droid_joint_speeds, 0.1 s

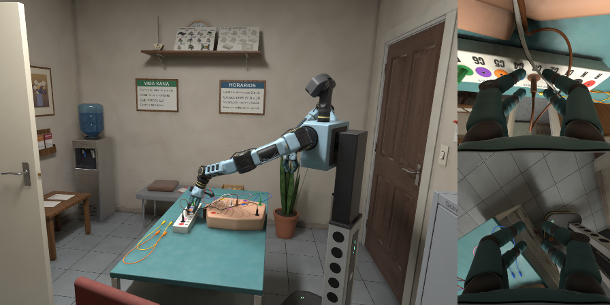R joints -38 132 9 124 -82 48 50, 372 -321 191, -2 -10 -99, -100 0 2, 24, tips 18 -20 131, 19 20 131, -19 20 131, -19 -20 131. L joints 58 44 -77 58 -125 60 154, 599 417 73, 26 24 -93, -66 75 2, 23, tips 19 20 131, 19 -19 132, -19 -21 131, -19 24 130. Torso joints 829. Base. Camera -498 1509 693, 60 -78 -19, -79 -62 2

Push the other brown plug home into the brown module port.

[0.01, 0.00, -0.01, 0.01, 0.00, 0.00, 0.00, 0.79, 0.000, 0.000, 0.000, 0.000, 0.000, 0.000, 0.000, 0.000, 0.000, 0.000, 0.000, 0.000, 0.06, -0.06, 0.02, -0.11, 0.09, 0.14, -0.12, 0.89, 0.000, -0.059, -0.009, 0.000, 0.080, -0.020, 0.000, 0.079, -0.021, 0.000, -0.101, -0.013, 0.000, 0.000, 0.000, 0.00]
